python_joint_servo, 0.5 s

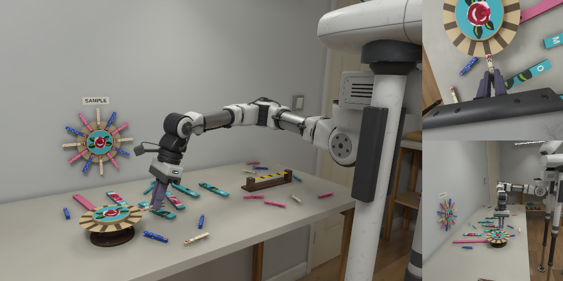R joints 9 96 -90 112 -89 69 15, 556 406 62, 1 32 -95, 100 -3 0, 9. Torso joints 627. Base. Camera -153 702 398, 81 -55 -20, -55 -83 2
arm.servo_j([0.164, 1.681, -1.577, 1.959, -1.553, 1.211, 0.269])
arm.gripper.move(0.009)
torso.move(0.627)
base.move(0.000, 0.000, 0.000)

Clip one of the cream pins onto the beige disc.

arm.servo_j([0.156, 1.682, -1.578, 1.951, -1.553, 1.211, 0.269])
arm.gripper.move(0.000)
base.move(0.000, 0.000, -0.001)
